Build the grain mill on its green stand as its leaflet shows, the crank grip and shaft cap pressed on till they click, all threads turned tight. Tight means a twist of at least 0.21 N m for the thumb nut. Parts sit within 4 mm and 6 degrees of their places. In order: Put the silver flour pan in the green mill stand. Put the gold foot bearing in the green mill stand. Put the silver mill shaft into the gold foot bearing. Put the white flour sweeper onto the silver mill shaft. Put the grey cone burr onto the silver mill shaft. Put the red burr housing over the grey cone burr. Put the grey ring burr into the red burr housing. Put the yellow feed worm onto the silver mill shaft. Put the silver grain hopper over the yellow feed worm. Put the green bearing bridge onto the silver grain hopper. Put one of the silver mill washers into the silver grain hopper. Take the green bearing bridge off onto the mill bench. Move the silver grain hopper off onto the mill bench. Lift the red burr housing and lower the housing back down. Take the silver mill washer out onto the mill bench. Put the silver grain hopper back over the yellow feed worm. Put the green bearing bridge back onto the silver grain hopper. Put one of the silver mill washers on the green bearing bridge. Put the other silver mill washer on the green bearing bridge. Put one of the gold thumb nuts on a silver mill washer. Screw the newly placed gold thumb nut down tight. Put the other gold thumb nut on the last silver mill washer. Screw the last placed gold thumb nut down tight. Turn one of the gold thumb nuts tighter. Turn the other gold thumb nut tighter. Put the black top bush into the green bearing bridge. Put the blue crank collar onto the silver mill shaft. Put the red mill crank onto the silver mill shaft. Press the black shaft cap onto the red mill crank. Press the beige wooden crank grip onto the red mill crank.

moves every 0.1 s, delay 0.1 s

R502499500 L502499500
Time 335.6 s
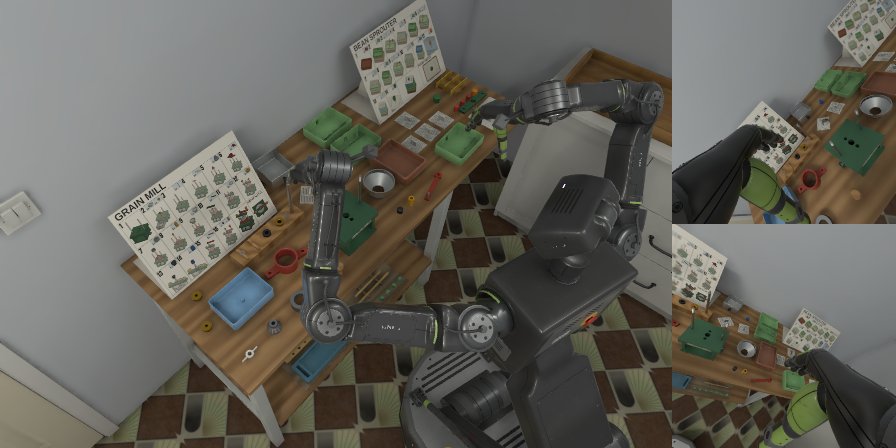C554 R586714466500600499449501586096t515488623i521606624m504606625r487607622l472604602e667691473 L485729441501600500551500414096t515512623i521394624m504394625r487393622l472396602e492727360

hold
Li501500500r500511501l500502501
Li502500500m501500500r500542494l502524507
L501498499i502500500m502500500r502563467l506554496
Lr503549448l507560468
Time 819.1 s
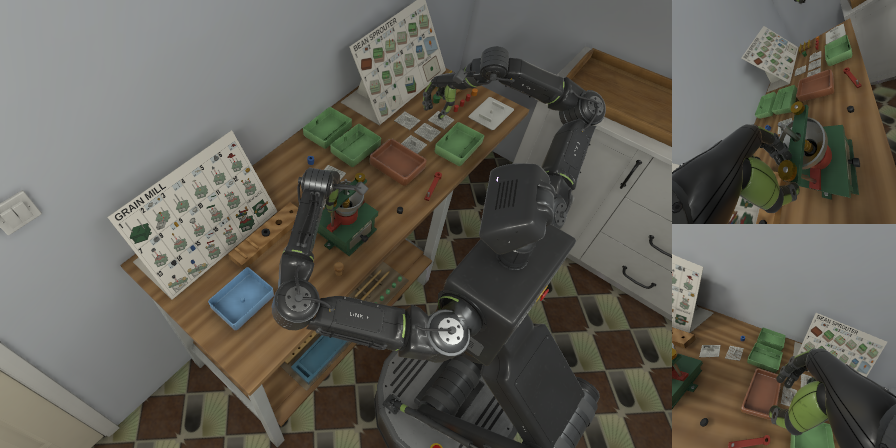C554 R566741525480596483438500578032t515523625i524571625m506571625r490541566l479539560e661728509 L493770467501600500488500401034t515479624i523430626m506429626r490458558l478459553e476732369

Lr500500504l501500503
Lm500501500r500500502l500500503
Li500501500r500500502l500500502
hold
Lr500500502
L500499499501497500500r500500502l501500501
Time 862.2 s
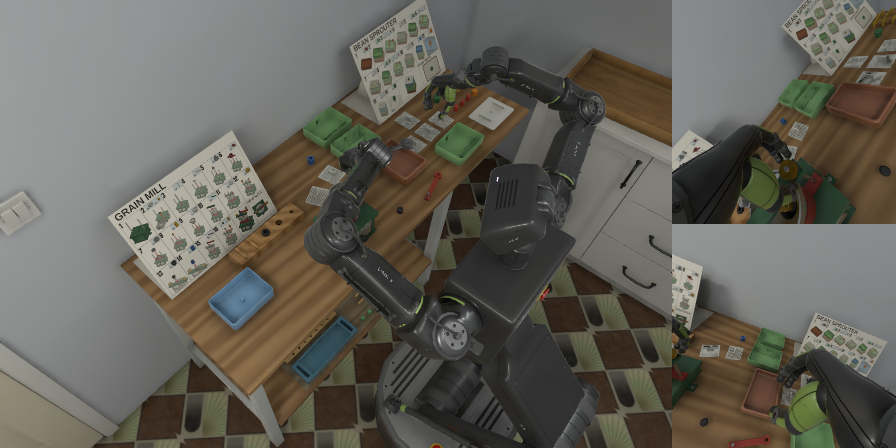C554 R566741525479596483438500578032t515523625i524571625m506571625r490541566l479539560e661728509 L513770489501600500551499414034t515478624i524429626m507428625r490460566l478461560e496709396

L500498498500484500500
hold
L500499498500499500500
hold
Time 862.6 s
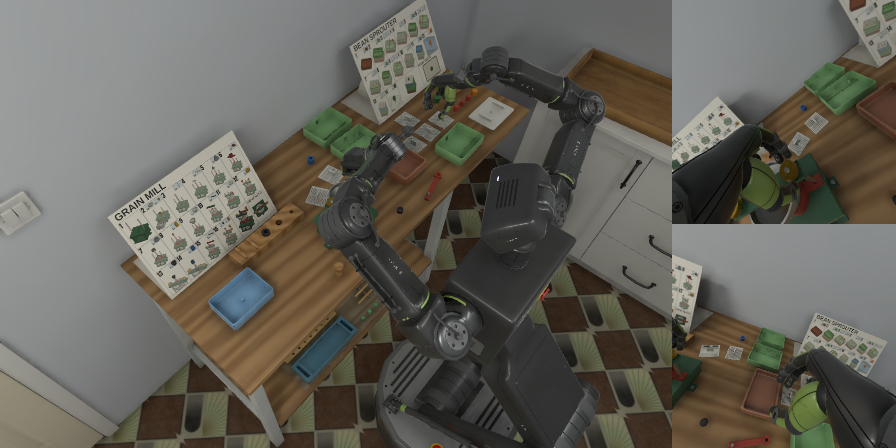C554 R566741526479596483438501578032t515523625i524571625m506571625r490541566l479539560e660728509 L513770489501600500574499433034t515478624i524429626m507428625r490460566l478461560e502707401

hold
Lt500496500i500507499m500505500
hold
Lt500496500i500506500m500505500
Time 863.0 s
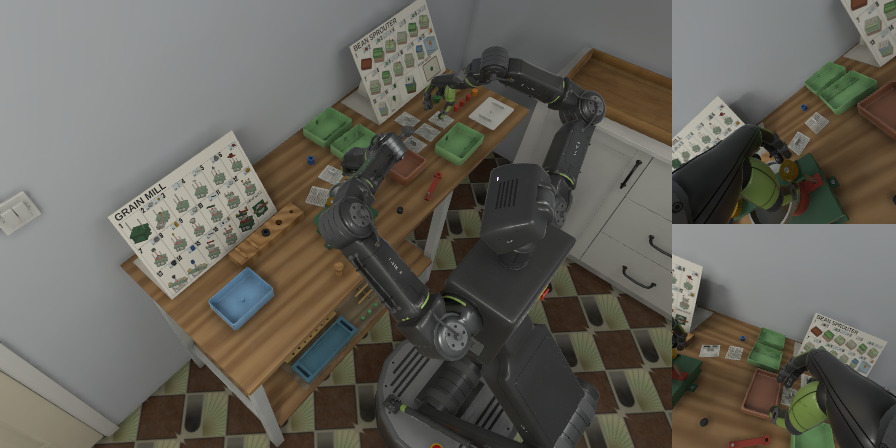C554 R566741525480596483438501578032t515523625i524571625m506571625r490541566l479539560e661728509 L513770489500600500575500433032t515477624i524430626m507430625r490460566l478461560e502707401

Lt500497500i500502500m500505500
Lt500501500i499499500m500505500
Lm500505500
L500499498t500495499i499504499m500501499
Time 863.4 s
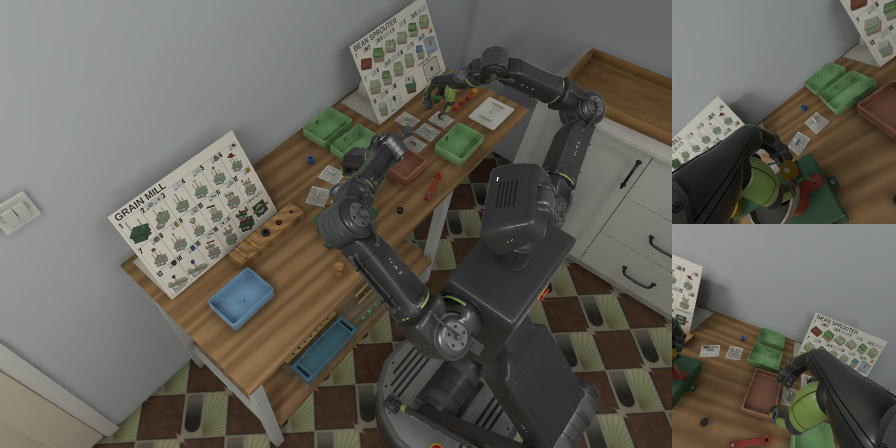C554 R566741525480596483438501578032t515523625i524571625m506571625r490541566l479539560e661728509 L513770489501600500575500433025t515475624i524434625m507436626r490460566l478461560e502707401

Lt501488497i499508498m499504497r500500497l501499498
Lt500489498i500507499m499504498
Lt500489497i499507498m500505498r500500497l501499497
Lt501487497i499509498r500500497
Lt501486496m500505498l500500498
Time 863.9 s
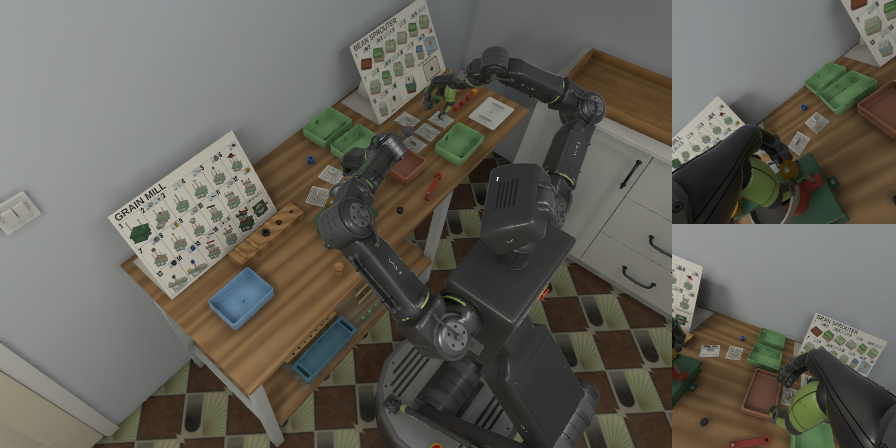C554 R566741525480596483438501578032t515523625i524571625m506571625r490541566l479539560e661728509 L513770489501600500575499433021t516472624i524435625m506438624r490459562l479460556e502707401

Lt501485496r500500497l500500498
Lt501483495i498510497m500506498l500500498
Li498511497r500499497l500499498
L500499499500508500500t501481494i498512496m500508497l500499498
L500499499500521500500r500499498l500499498e487505488
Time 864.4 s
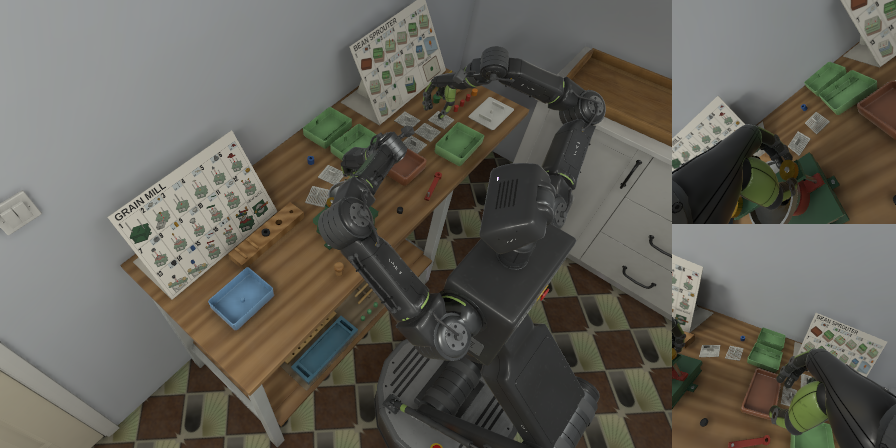C554 R566741525480596483438501578032t515523625i524571625m506571625r490541566l479539560e661728509 L513770489501600500575500433020t516472624i524435626m506438624r490460559l479460554e502707401

L501499498500529500500t501478493i498513496l500499498
L501499499501532499500t499478493r499499498
L502499499501532499500t496479493i498514496
L501499499500532500500t494479493r500499499e482519490
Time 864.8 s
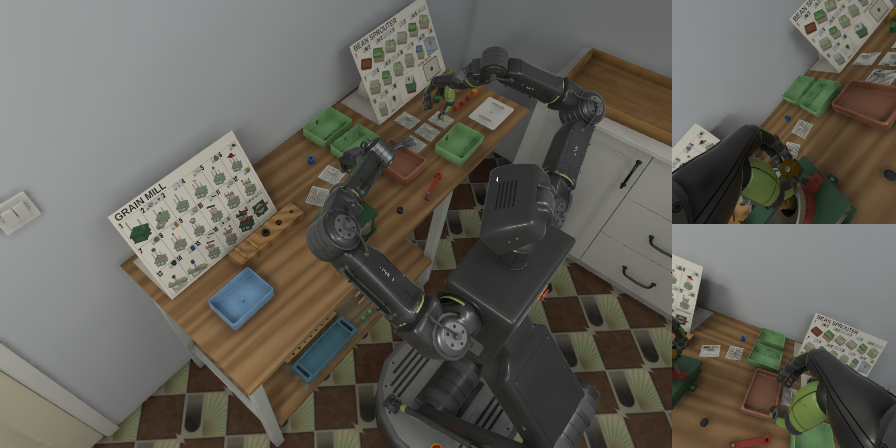C554 R566741525480596483438501578032t515523625i524571625m506571625r490541566l479539560e660728509 L513770489501600500545500411019t521472624i523436625m506439624r490458557l478458551e494711395

L501499498500533500500
L501499498500533500500t491479493r500499500
L502499498501525500500
L503499498501513499500
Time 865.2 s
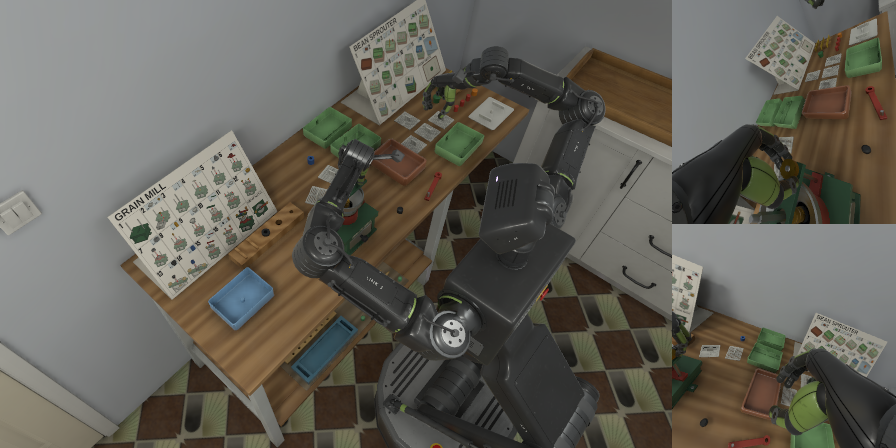C554 R566741525480596483438501578032t515523625i524571625m506571625r490541566l479539560e661728509 L512770489500600500499500400019t518471624i523434626m506440624r490457556l478458551e487720392

Lt494480493i499516495m500504499
hold
hold
Lt497490497i500508498m500502499
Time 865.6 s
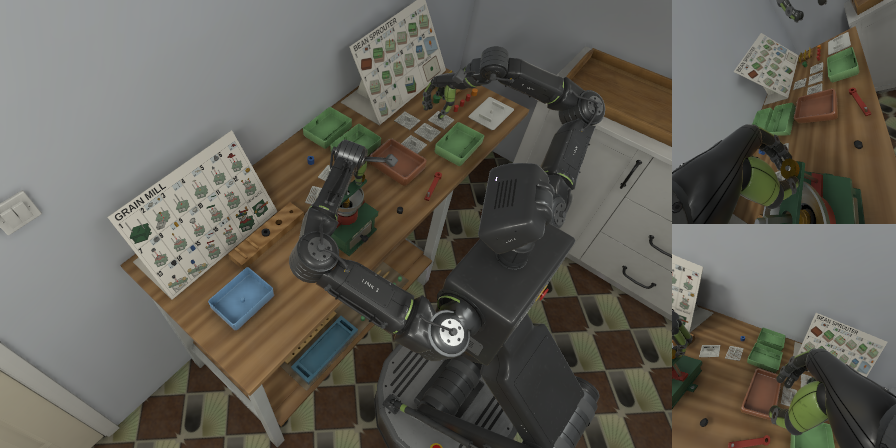C554 R566741525480596483438501578032t515523625i524571625m506571625r490541566l479539560e661728509 L512770489501600501489501401019t518471624i523434626m506440624r490457556l478458551e486723392

Lt501500500i499500500m500500499
Lt500502500i500498500m500498500
L503499498499501500500t500504500i499496500m500496500
Lt498506500i500495499m501491500r500501502l500501501
Lt498505500i501496499m501490500r500500504l500500503
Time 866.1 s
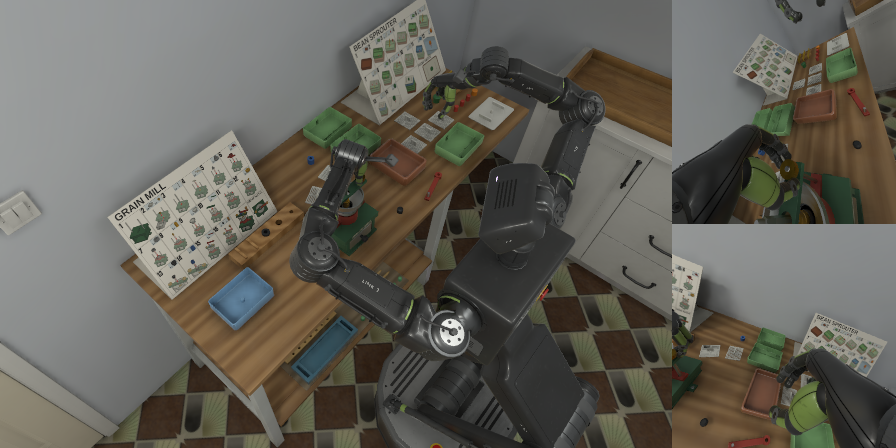C554 R566741525480596483438501578032t515523625i524571625m506571625r490541566l479539560e661728509 L512770489501600501488501401024t519474624i523431626m505437625r490457556l478458551e486723392

Lt497502500i501499499m501491500r500501504l500501503
Lm500497501r500502506l501502506
Lm500501500r500502505
Lm500502500r500501504l500500503
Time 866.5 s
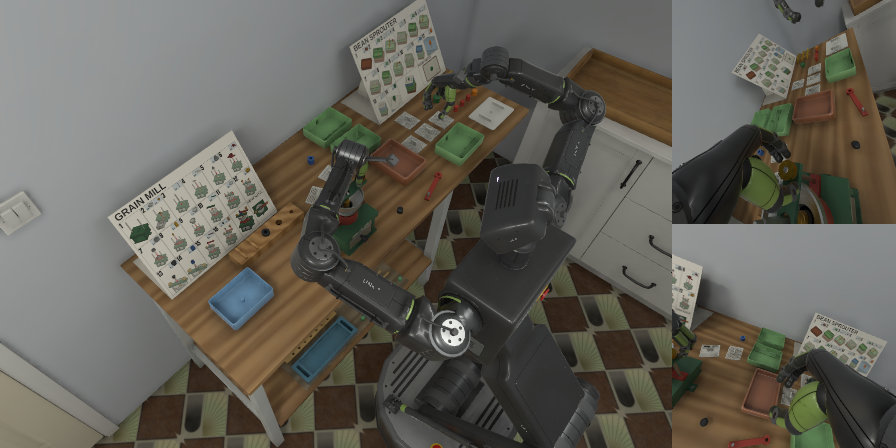C554 R566741525480596483438501578032t515523625i524571625m506571625r490541566l479539560e661728509 L513770489501600500488500401035t515478624i523428625m506427625r490459562l478461557e486723392

Lm500501500r500500502l500500502
Lr500500502
hold
L500499498500490500500
L500499498500473501500e513474501
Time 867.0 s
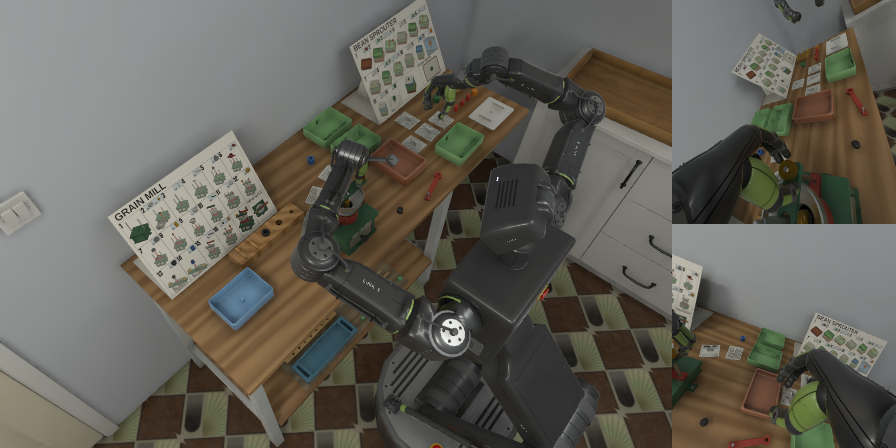C554 R566741525480596483438501578032t515523625i524571625m506571625r490541566l479539560e661728509 L513770489501600500490500401034t515478624i523428625m506428625r490460566l478461559e486723392

L501498498500462501500
L501498499500458500500
L500499499500458500500e528475517
L499499499500457500500
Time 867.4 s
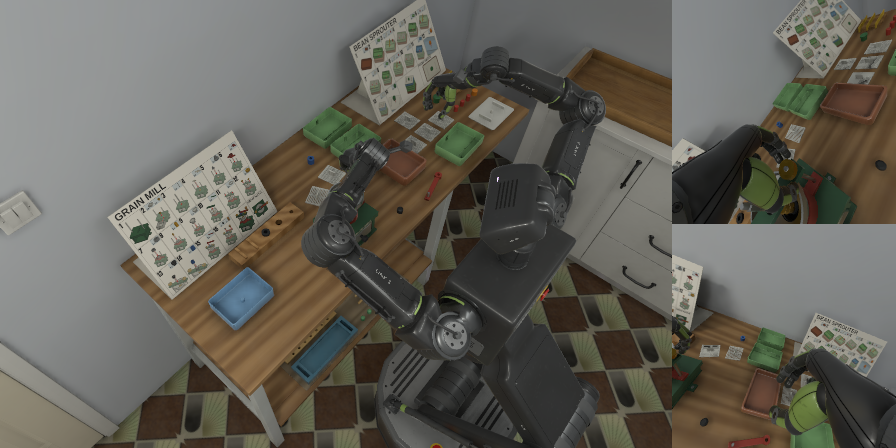C554 R566741525479596483438500578032t515523625i524571625m506571625r490541566l479539560e661728509 L513770489501600499544499410034t515478624i523428625m506428625r490460566l478461559e493712394

L499498499501467501500
L500498498501484501500
hold
hold
